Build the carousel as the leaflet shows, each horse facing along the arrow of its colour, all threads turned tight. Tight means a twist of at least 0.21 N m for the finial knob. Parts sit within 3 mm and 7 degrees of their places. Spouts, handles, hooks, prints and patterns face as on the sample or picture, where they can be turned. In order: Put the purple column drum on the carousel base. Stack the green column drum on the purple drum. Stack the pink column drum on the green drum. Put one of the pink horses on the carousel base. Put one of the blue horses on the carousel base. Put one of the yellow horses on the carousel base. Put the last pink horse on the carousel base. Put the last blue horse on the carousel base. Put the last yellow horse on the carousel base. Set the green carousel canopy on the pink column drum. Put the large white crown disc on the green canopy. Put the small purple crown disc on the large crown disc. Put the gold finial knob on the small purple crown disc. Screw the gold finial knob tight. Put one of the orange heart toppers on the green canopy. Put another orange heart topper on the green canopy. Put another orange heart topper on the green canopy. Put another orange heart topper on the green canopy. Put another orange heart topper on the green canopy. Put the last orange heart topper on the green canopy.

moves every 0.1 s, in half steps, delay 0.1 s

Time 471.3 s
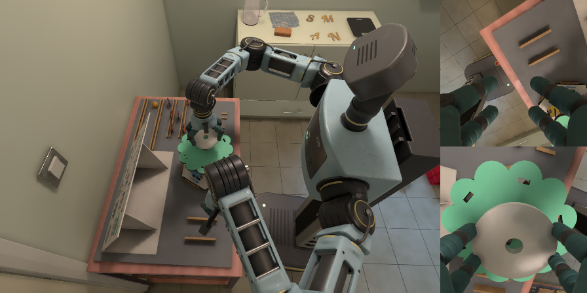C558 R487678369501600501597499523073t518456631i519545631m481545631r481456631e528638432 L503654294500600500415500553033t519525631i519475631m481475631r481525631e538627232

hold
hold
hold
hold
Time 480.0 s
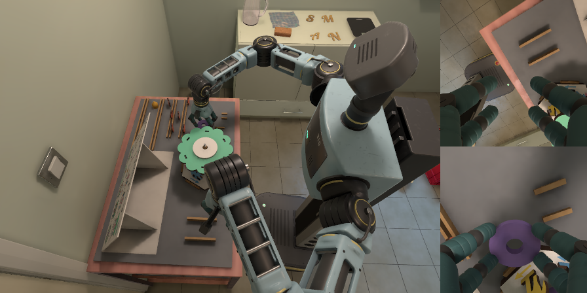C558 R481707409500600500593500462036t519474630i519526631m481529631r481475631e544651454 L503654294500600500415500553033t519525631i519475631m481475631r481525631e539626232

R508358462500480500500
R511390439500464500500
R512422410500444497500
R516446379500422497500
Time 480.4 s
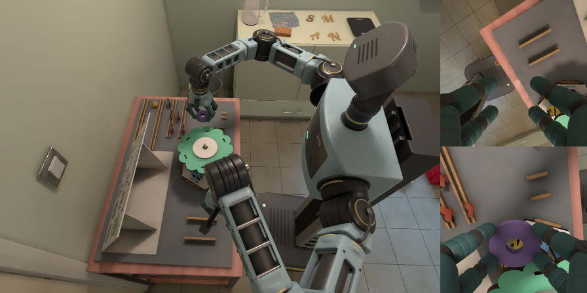C558 R482685402499600500597501476036t519474630i519526631m481529631r481475631e541643452 L503654294500600500415500553033t519525631i519475631m481475631r481525631e538626232

R517458357500408500500
R520466352500406500500
R520476360500414500500
R517492391500436500500
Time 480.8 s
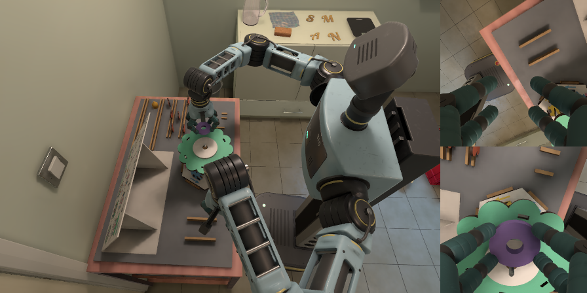C558 R484679380500600501597500524036t519474630i519526631m481529631r481475631e532639440 L503654294500600500415500553033t519525631i519475631m481475631r481525631e538626232

R514508425499458501500
R509512461497478500500
R506510483
hold
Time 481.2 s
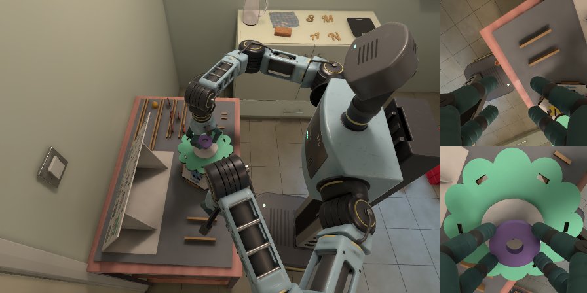C558 R486679367500600501588500547036t519474630i519526631m481529631r481475631e527639431 L503654294500600500415500553033t519525631i519475631m481475631r481525631e538626232

hold
hold
hold
R501508501501500501500
R500518503
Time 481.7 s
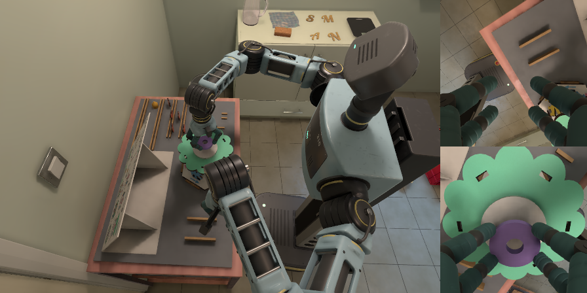C558 R486680367500600500588500547036t519474630i519526631m481529631r481475631e527639430 L503654294500600500415500553033t519525631i519475631m481475631r481525631e539626232

R500528503
R501532504503500500500
R501530504
R503524503
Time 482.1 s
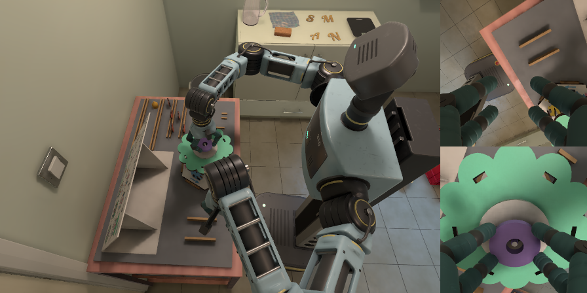C558 R486684367500600501588499547036t519474630i519526631m481529631r481475631e527641430 L503654294500600500415500553033t519525631i519475631m481475631r481525631e539626232

hold
R503508500
hold
hold
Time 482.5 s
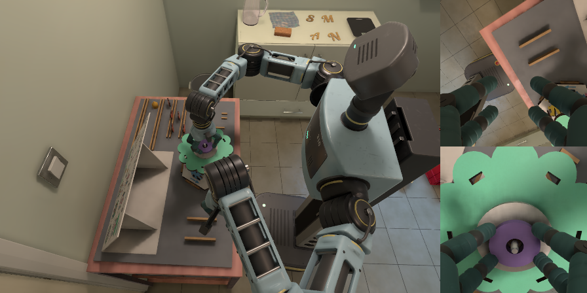C558 R486687367500600502588499547036t519474630i519526631m481529631r481475631e527642430 L503654294500600500415500553033t519525631i519475631m481475631r481525631e539626232

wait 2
R503498503t500504499i500493498m500493499r500506499
R503496503t500501500i500499500m500501500r500499500
Rt500498500i500502500m500502500r500498500
Rt500496500i500504500m500504500r500496500
Rt500493500i500507500m500506500r500493500
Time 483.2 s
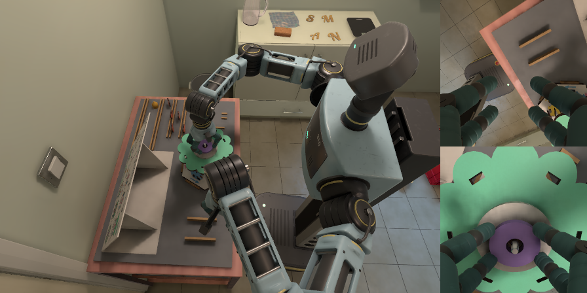C558 R486687367500600502588499547038t519473631i519528631m481531631r481473631e527642430 L503654294500600500415500553033t519525631i519475631m481475631r481525631e539626232

Rt500493500r500493500
Rt500496500i500504500m500501500r500495500
hold
R504498501
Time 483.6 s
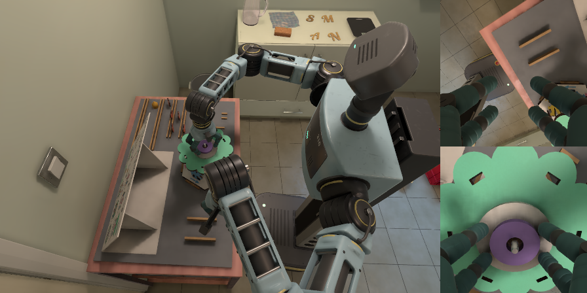C558 R485686367500600502588499547051t519466631i519534631m481535631r481467631e527642430 L503654294500600500415500553033t519525631i519475631m481475631r481525631e539626232

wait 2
R501498501
R501488501
R501472501
R503456500
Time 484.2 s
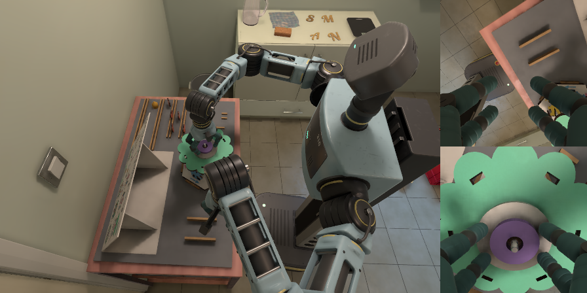C558 R486686367500600502588499547052t519466631i519534631m481534631r481466631e527642430 L503654294500600500415500553033t519525631i519475631m481475631r481525631e539626232

R503446500
R503452503
R503470503
hold
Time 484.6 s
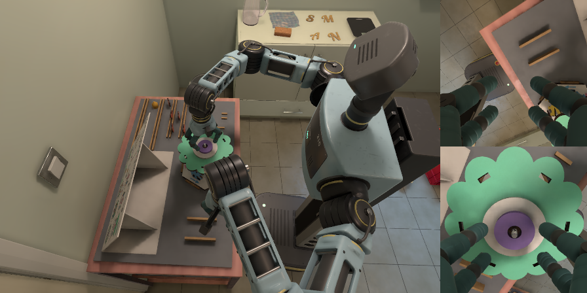C558 R486678367500600502588499547052t519466631i519534631m481534631r481466631e527638429 L503654294500600500415500553033t519525631i519475631m481475631r481525631e539626232

hold
hold
hold
B500499502
B499496509
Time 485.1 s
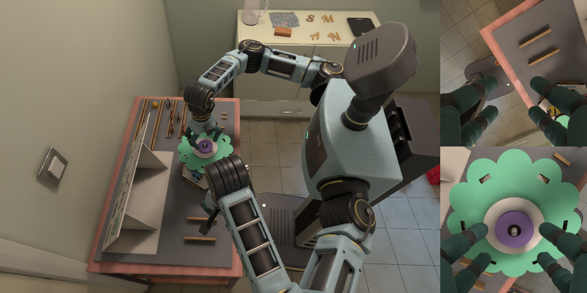C558 R486677367500600502588499547052t519466631i519534631m481534631r481466631e527638429 L503654294500600500415500553033t519525631i519475631m481475631r481525631e539626232

B498491520
B496486531
B495481540
B495477549
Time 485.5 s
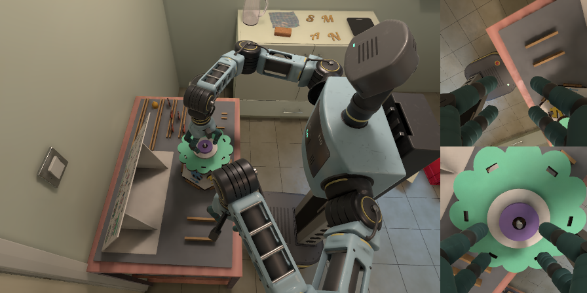C558 R486677363500600502584499554052t519466631i519534631m481534631r481466631e524638429 L509655291500600500411500547033t519525631i519475631m481475631r481525631e546626232

B495473557
B494470564
B493468570
B493466575
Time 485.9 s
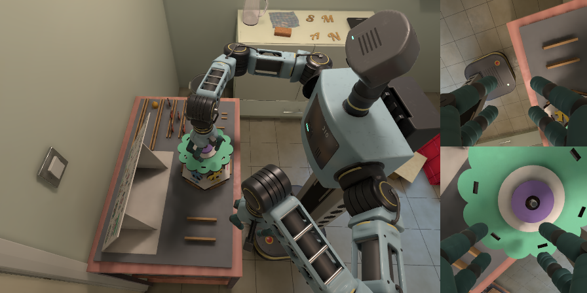C558 R488677354500600502574499568052t519466631i519534631m481534631r481466631e514638426 L523654288500600500405500530033t519525631i519475631m481475631r481525631e569626236

B493464578
R503498503 B493463579
B493463579
B493464578
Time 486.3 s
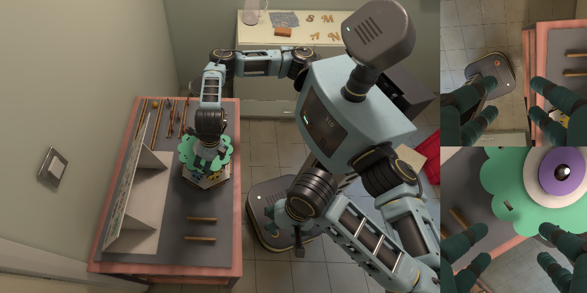C558 R493677343499600502555499583052t519466631i519534631m481534631r481466631e502638418 L543654287500600500400500507033t519525631i519475631m481475631r481525631e600626246

B493465576
B494467572
B494469566
B494473560
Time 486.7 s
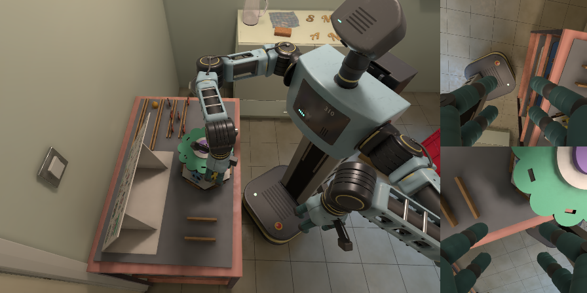C558 R501677334499600501535499594052t519466631i519534631m481534631r481466631e492638408 L562654290500600500401500484033t519525631i519475631m481475631r481525631e627627264

B495476552
B496480544
B496484534
B497489524
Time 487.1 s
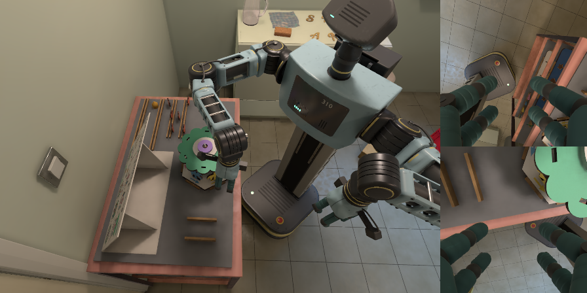C558 R506677328499600501521499598052t519466631i519534631m481534631r481466631e486637400 L574654294500600500405500469033t519525631i519475631m481475631r481525631e643626279

B498494514
hold
hold
hold
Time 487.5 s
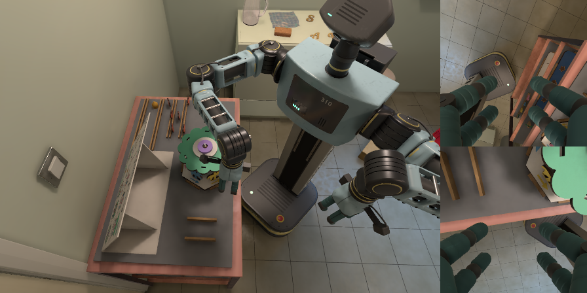C558 R508677327499600501517499598052t519466631i519534631m481534631r481466631e485637398 L576654296500600500406500466033t519525631i519475631m481475631r481525631e647626285

hold
hold
R499482507t500503500i500497500m500496500r500503500e500482503
R494468511500504500500t500505500i500495500m500495500r500505500e499470507
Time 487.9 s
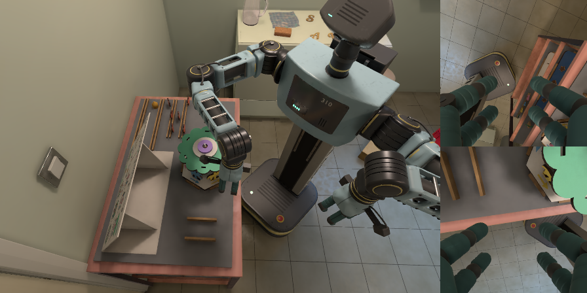C558 R508677327499600501517499598052t519466631i519534631m481534631r481466631e485637398 L576654295500600500406500466033t519525631i519475631m481475631r481525631e647626285

R478466532499516499500m500495500e485470531
R460476559500530497500t500504500i500495500m500495500r500505500
R437490593499550496500i500495499m500495499r500505499
R419500615497564494500i500498500m500498500r500502500
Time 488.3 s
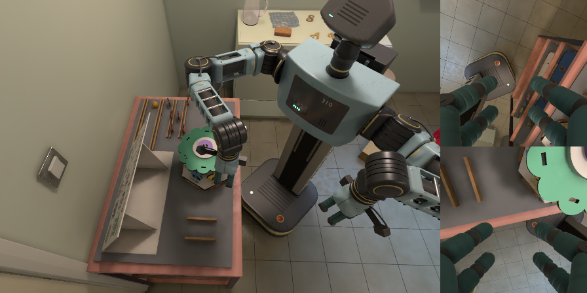C558 R504672332499600501527500596041t519471631i519529631m481529631r481471631e483633402 L577654295500600500406500466033t519525631i519475631m481475631r481525631e647627285

R408508632496578493500t500503500i500495499m500495499r500505499
R404512639496586493500t500499500i500501500m500500501r500499500
R404514642494594491500t500503499i500495499m500495499r500505499
R404516642494598491500t500500501i500501501m500501501r500498501
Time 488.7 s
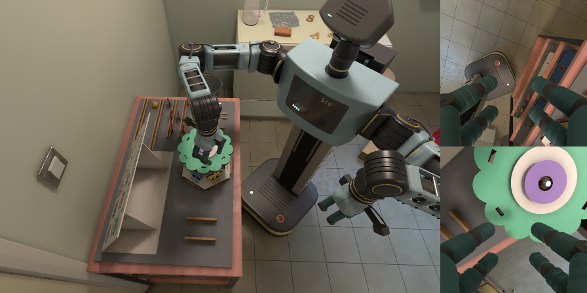C558 R490674353503600497565501576037t519473631i519526630m481526631r481474630e476636424 L576654296500600500406500466033t519525631i519475631m481475631r481525631e647627285

R405518640494602494500
R405520637493602496500t500499501
R406526636493602496500m500502500
R408534635493602499500i500501500
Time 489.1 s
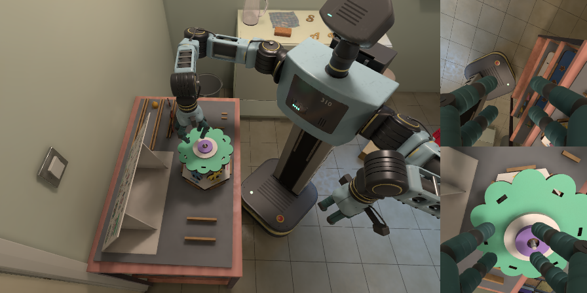C558 R474677374503599490595500530037t519473631i519526631m481526631r481473631e477639451 L576654296500600500406500466033t519525631i519475631m481475631r481525631e647627285

R409542633492604500500
R411548632491604503500
R411552632493602504500
R412554633493602504500
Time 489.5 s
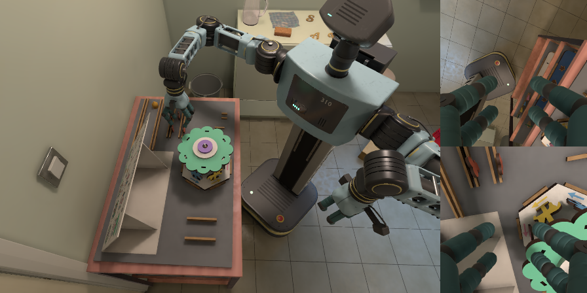C558 R459684395497599485596499473038t519473631i519527631m481527631r481473631e487640472 L576654296500600500406500466033t519525631i519475631m481475631r481525631e647627285

R411554632494600506500
R411556632494598508500
R412556631496594510500
R412556631496592510500e532500530
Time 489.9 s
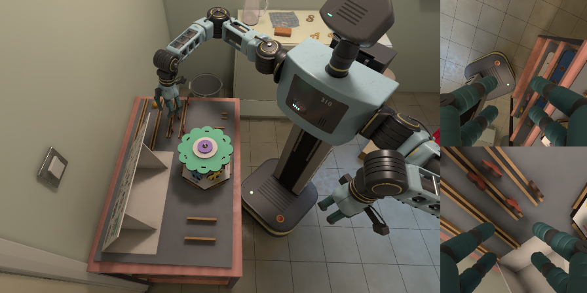C558 R444693417486598486567499426038t519473631i519527631m481527631r481473631e498639484 L576654296500600500406500466033t519525631i519475631m481475631r481525631e647627285

R411556629497588508500
R411556629498584510500
R417554621500574508500
R427550608500564508500
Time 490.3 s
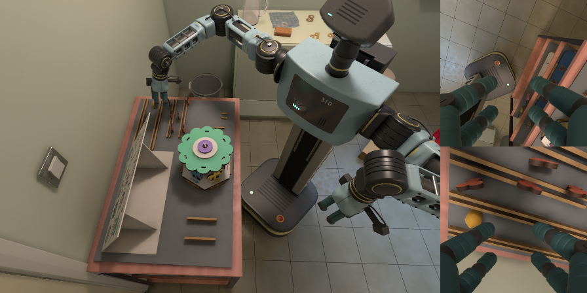C558 R429702438477597493525499403038t519473631i519527631m481527631r481473631e502639488 L576654296500600500406500466033t519525631i519475631m481475631r481525631e647627285

R442540584501548507500
R460532559501534504500
R477520534
hold
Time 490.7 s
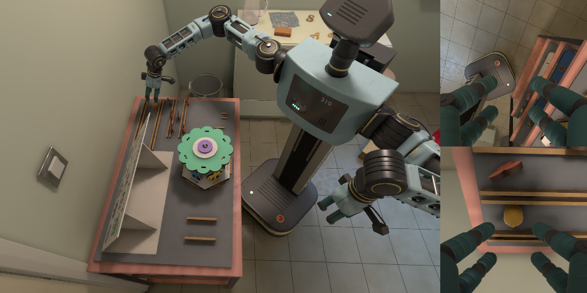C558 R420709451473596500498500400038t519473631i519527631m481527631r481473631e501640487 L576654296500600500406500466033t519525631i519475631m481475631r481525631e647627285

hold
hold
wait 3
R503498497
R504496496
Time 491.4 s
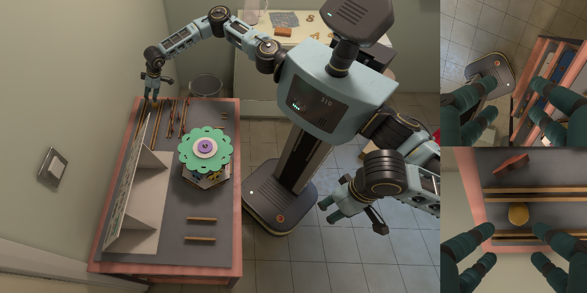C558 R419710453473596501496500400038t519473631i519527631m481527631r481473631e500640486 L576654296500600500406500466033t519525631i519475631m481475631r481525631e647626285

hold
hold
R503498500
hold
hold
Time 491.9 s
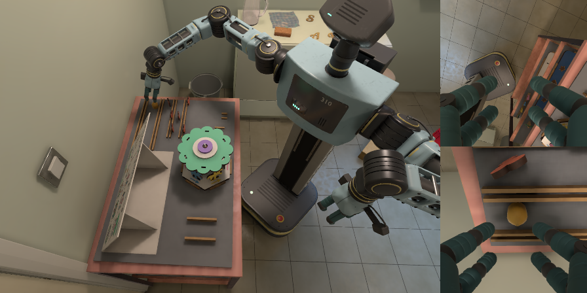C558 R419710452473596501496500400038t519473631i519527631m481527631r481473631e500640486 L576654296500600500406500466033t519525631i519475631m481475631r481525631e647626285

R489508497499502501500
R476520493
R470544493
R477562494
R487564498501500501500
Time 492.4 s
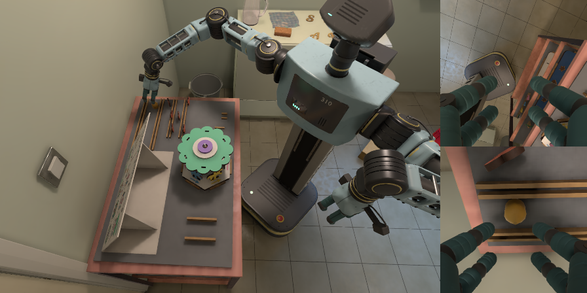C558 R416713451473596501495499400038t519473631i519527631m481527631r481473631e497641484 L576654296500600500406500466033t519525631i519475631m481475631r481525631e647626285

R496554499
R500532500
hold
R503504500
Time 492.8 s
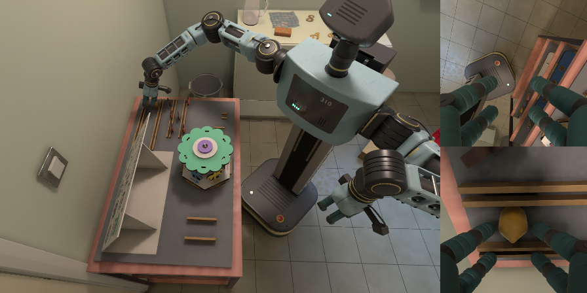C558 R414722451473596501495500400038t519473631i519527631m481527631r481473631e494642481 L576654296500600500406500466033t519525631i519475631m481475631r481525631e647627285

hold
hold
hold
Rt500513500i500488500m500488500r500512500
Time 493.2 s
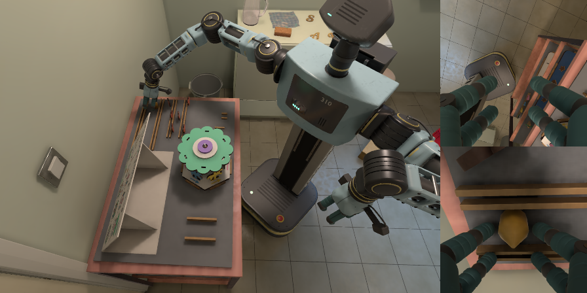C558 R414723451472596501495500400038t519473631i519527631m481527631r481473631e494643481 L576654296500600500406500466033t519525631i519475631m481475631r481525631e647626285

hold
Rt500509500i500488500m500488500r500512500
Rt500506497i500489496m500491496r500509496
Rt500515492i500475488m500480490r500520490
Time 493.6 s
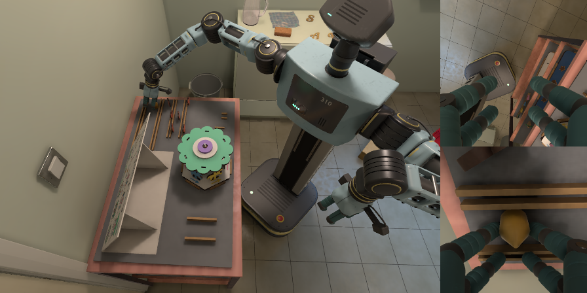C558 R414723451472596501495500400025t519481632i519521633m481516631r481484631e494643481 L576654296500600500406500466033t519525631i519475631m481475631r481525631e647626285

Rt500520489i500468482m500475485r500525485
Rt500521490i500468482
Rt500520490i500467481m500482488r500518488
Rt500518492i500470484m500485491r500516491
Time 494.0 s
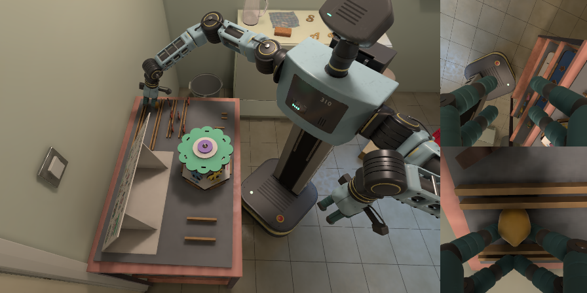C558 R414723451472596501495500400017t519484629i519517630m481505625r481495625e494643481 L576654296500600500406500466033t519525631i519475631m481475631r481525631e647627285

Rt500512495i500479490m500493496r500508496
hold
Rt500515494i500475488m500489494r500511494
R503494500t500519491i500470483m500483490r500516490
R504480499t500521490i500467481m500480488r500519488
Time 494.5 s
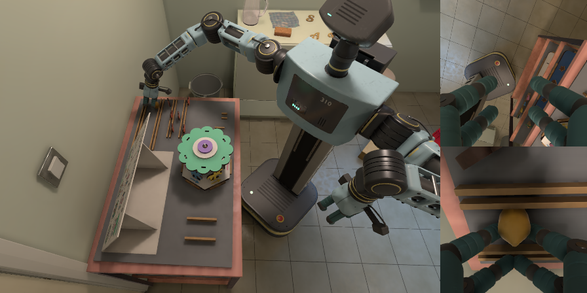C558 R414723451472596501495500400018t519484629i519517630m481506626r481495626e494643481 L576654296500600500406500466033t519525631i519475631m481475631r481525631e647627285

R506460497500496500500m500481488
R519436485500474500500t500518493i500471485m500485492r500515492
R530422471500450500500t500511497i500481492m500494498r500507497
R544424457500424500500t500504500i500494498m500492497r500508497
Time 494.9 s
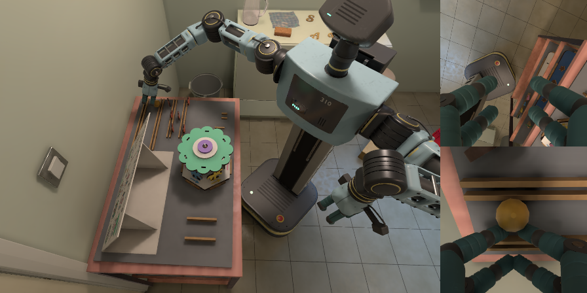C558 R414718450472596500499500400000t519493625i519503625m481505625r481495626e495642482 L576654296500600500406500466033t519525631i519475631m481475631r481525631e647626285

R547428448500404500500t500505499i500494499m500490496r500510496e525492526
R550438445500394500500t500492504i500512507m500509505r500491505e521498519
R542450451500404500500t500493504m500508505r500492505
R527470468500436500500
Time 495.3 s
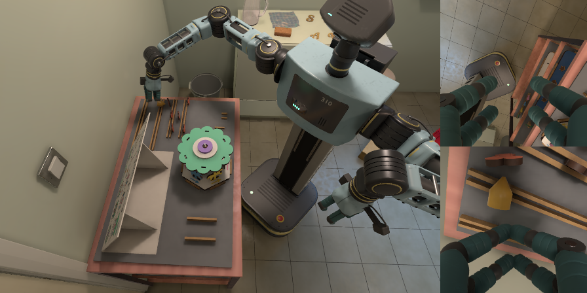C558 R421706442475596488544500410000t519492628i519504626m481506627r481493627e500640486 L576654296500600500406500466033t519525631i519475631m481475631r481525631e647626285

R516484485t500498501
hold
Rm500501500r500499500
R503498500
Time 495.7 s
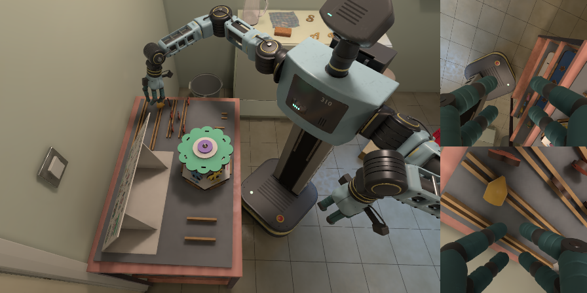C558 R424703438479596482567500426012t519486631i519514631m481513631r481487631e501640487 L576654296500600500406500466033t519525631i519475631m481475631r481525631e647626285

Rt500498500i500502500m500503500r500498500
R503490500500498500500t500486500i500514500m500514500r500486500
R503476500501496499500t500485500i500515500m500515500r500485500
R501472504509478494500
R500478506516458487500t500495500
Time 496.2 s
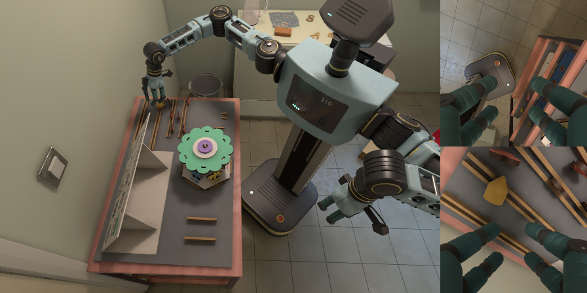C558 R424702438480596482568500426031t519476631i519523631m481523631r481477632e501640487 L576654296500600500406500466033t519525631i519475631m481475631r481525631e647626285

R499488507526436483500
R499498507531420481500
R499502507537412483500
R501504507541408488500
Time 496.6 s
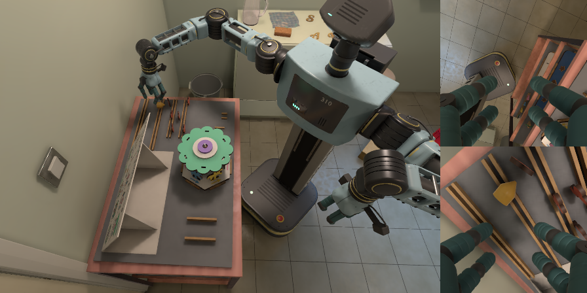C558 R424699439492599489586502450042t519471631i519529631m481529631r481471631e496640483 L576654296500600500406500466033t519525631i519475631m481475631r481525631e647626285

R501506507544408493500
R503506506545408498500
R504506507545408503500
R504506507544408508500
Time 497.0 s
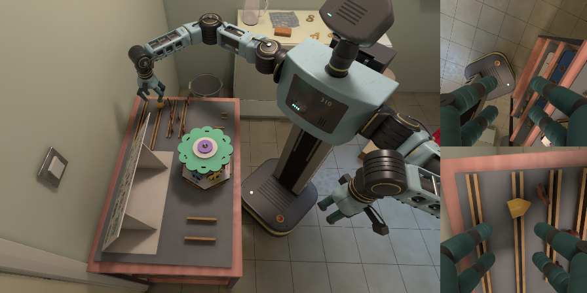C558 R424700441498599510600502499042t519471631i519529631m481529631r481471631e490642477 L576654296500600500406500466033t519525631i519475631m481475631r481525631e647626285

R504508507542408515500
R506508509539408520500
R506508509536408526500
R507510510534408529500
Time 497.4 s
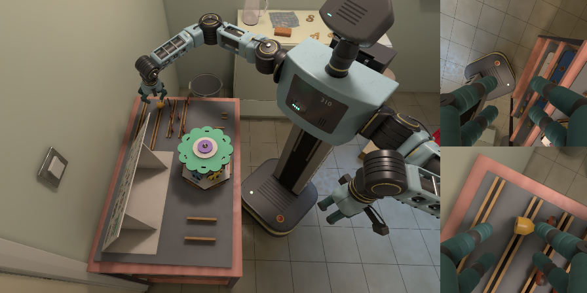C558 R424702443481594528587503550042t519471631i519529631m481529631r481471631e492642478 L576654296500600500406500466033t519525631i519475631m481475631r481525631e647626285

R507510510528408531500e557486556
R508510511524408536500e569486562
R507512513518408538500e580480562
R507512513512408541500
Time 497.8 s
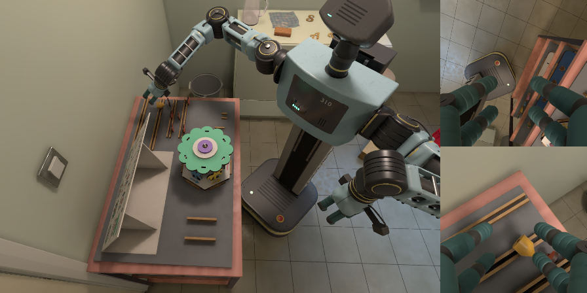C558 R423704445451583526550502586042t519471631i519529631m481529631r481471631e500640486 L576654296500600500406500466033t519525631i519475631m481475631r481525631e647627285

R508514514508410540500
R508512514504416538500
R507510513500430531500
R506510511497446523500
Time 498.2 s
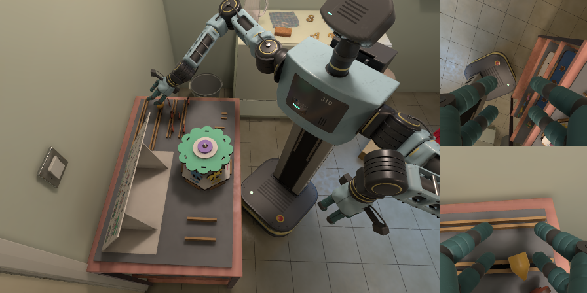C558 R423705446426568500502502600042t519471631i519529631m481529631r481471631e513635495 L576654296500600500406500466033t519525631i519475631m481475631r481525631e647626285

R504506510497466514500
hold
R503500503499492504500
hold
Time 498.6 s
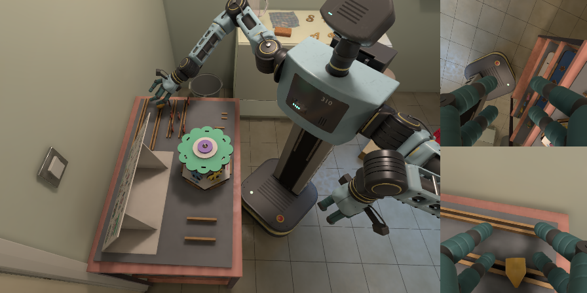C558 R424706447422560481478502597042t519471631i519529631m481529631r481471631e519635497 L576654296500600500406500466033t519525631i519475631m481475631r481525631e647626285

hold
hold
R503510503
R504522504
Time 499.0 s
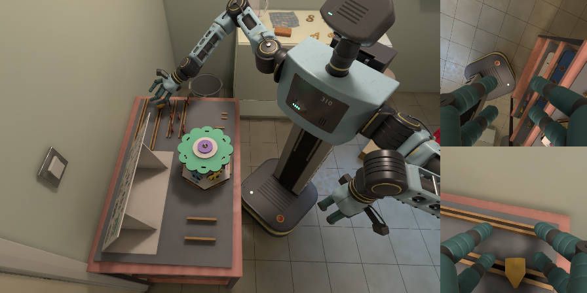C558 R424706447422559480476502597042t519471631i519529631m481529631r481471631e520635498 L576654296500600500406500466033t519525631i519475631m481475631r481525631e647626285

R504532504
R506538503
R504538501
R503534500
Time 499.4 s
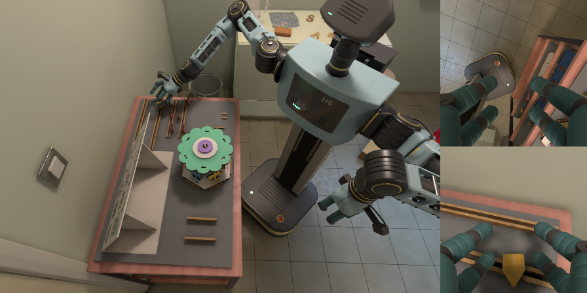C558 R424711448422559480476502597042t519471631i519529631m481529631r481471631e522642498 L576654296500600500406500466033t519525631i519475631m481475631r481525631e647626285

R503530500
R503526500
R503518500
hold
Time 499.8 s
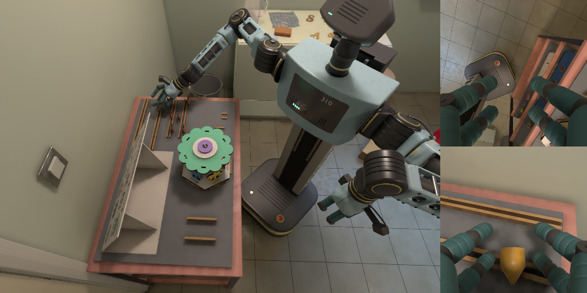C558 R424716448422559480476502597042t519471631i519529631m481529631r481471631e523650498 L576654296500600500406500466033t519525631i519475631m481475631r481525631e647626285

hold
R503500500
hold
hold
hold
